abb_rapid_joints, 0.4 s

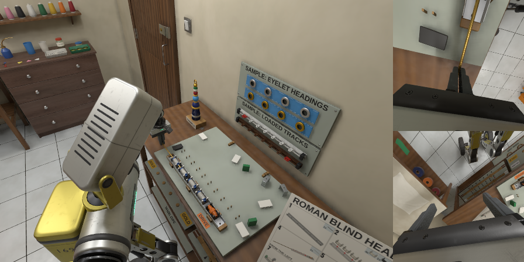R joints 145 73 -102 122 -53 115 -124, 270 -299 315, 0 0 -100, 0 100 0, 110. L joints 107 132 -105 120 -101 94 -74, 155 529 56, 0 0 -100, -90 -44 0, 5. Torso joints 353. Base. Camera 259 -367 862, 8 77 -64, 99 -11 -1
T_ROB_R: MoveAbsJ [144.8,73.3,-101.6,122.2,-52.9,115.2,-124.2], vmax, fine, tool0;
T_ROB_R: g_MoveTo 110.0;
T_ROB_L: MoveAbsJ [107.1,131.7,-104.9,120.2,-100.9,94.1,-74.4], vmax, fine, tool0;
T_ROB_L: g_MoveTo 4.6;
Set_torso [353.2];
Set_base [0.0,0.0,0.0];

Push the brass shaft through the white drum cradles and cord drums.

T_ROB_L: MoveAbsJ [107.4,128.6,-107.6,127.4,-100.7,93.6,-64.0], vmax, fine, tool0;
T_ROB_L: g_MoveTo 0.0;
